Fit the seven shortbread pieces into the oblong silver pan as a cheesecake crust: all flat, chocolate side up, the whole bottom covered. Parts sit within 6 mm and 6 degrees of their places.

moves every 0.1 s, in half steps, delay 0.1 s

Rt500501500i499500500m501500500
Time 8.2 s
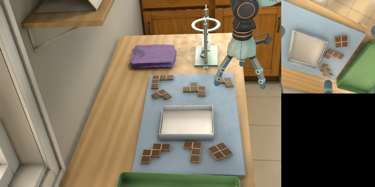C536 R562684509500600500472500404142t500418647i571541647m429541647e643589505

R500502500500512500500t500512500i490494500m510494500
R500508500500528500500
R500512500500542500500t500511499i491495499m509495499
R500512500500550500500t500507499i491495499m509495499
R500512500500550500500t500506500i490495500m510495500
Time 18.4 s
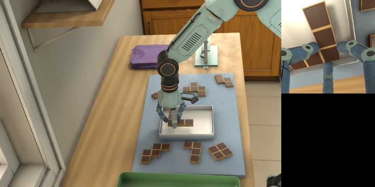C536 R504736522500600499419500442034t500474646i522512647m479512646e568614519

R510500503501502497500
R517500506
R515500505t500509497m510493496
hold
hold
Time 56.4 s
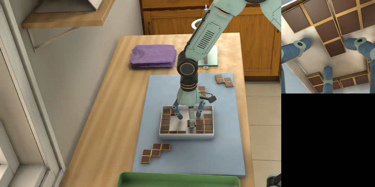C536 R521743530500600500415500447061t500461647i533520647m466519647e573611523

R500500504
hold
R501500502
hold
hold
R498500494
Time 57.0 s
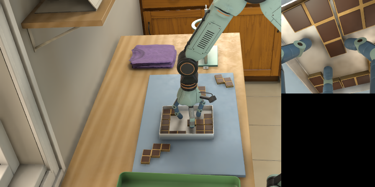C536 R521743531500600500415500447061t500461647i533520647m466519647e573611523

R498498490
R500490494
R500478496500502500500t500495500i505503500m495503500
R500476494500512500500t500493500i506503500m494504500
R498482488500520500500
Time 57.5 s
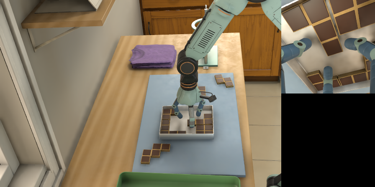C536 R521740530500600500415500447063t500460647i534520647m466520647e575609522

R497500486500522500500
R498516490500520500500
R499524496
R501522502
R505512502
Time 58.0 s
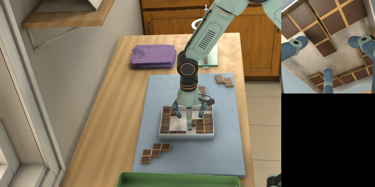C536 R521742527500600500408500462075t500454647i539523647m461523647e573610522

R511504500
R511500500
R508500499
hold
Rt500498500
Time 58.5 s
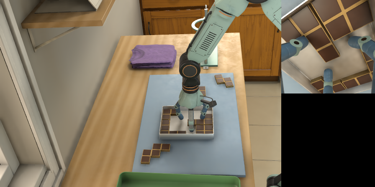C536 R523743527499600500408500462074t500456647i539523647m461523647e574610522

Rt500497500
hold
Rt500496500
R495500504499502498500
R490496506t500504500i495497500m504497500
R493478503t500504500
R501458504m504497500
